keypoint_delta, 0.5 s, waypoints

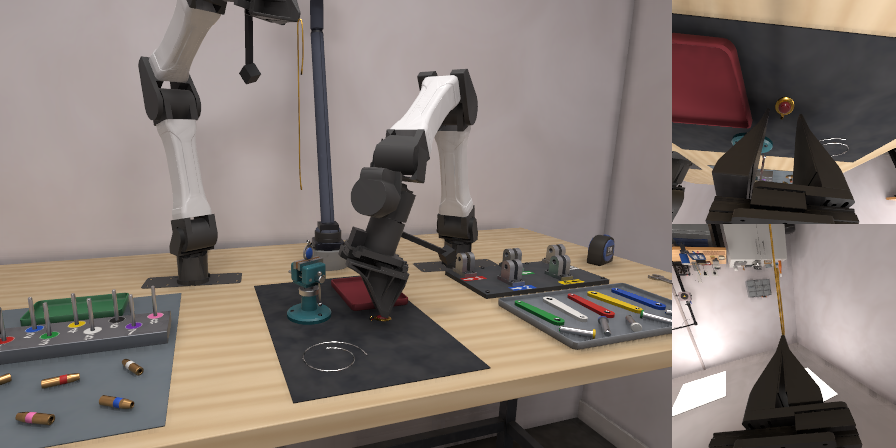R -56 -150 626, 66 21 -72, 72 10 69, 0. L 80 287 685, -32 94 -7, 18 -2 -98, 34. Camera 1132, 0 21 98, 100 0 0

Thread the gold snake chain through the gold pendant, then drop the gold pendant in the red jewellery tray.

R500500500500500500500500500 L499510500500499495498499504
